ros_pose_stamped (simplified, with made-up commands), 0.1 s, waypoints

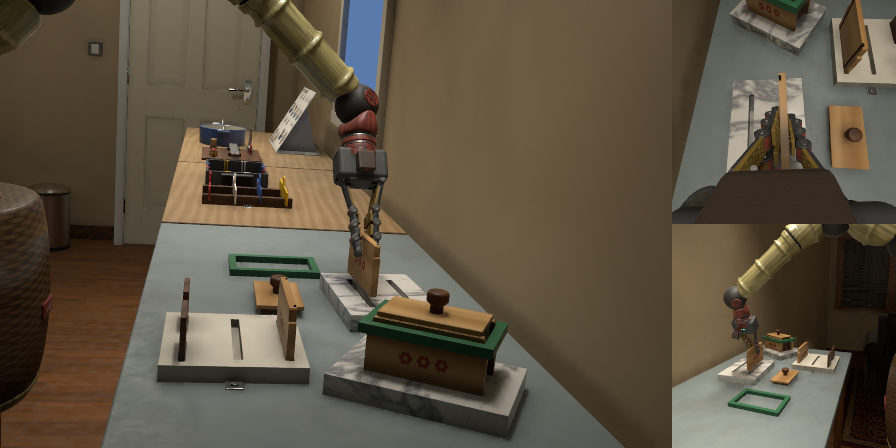R 738 -4 113, 5 -55 -83, -99 -11 1, 10. Camera 501 -1336 439, 13 97 -21, 99 -12 8
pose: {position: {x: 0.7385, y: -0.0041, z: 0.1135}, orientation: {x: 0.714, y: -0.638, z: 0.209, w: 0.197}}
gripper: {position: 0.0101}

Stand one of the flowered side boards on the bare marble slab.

pose: {position: {x: 0.7385, y: -0.0046, z: 0.1102}, orientation: {x: 0.714, y: -0.638, z: 0.209, w: 0.196}}
gripper: {position: 0.0000}
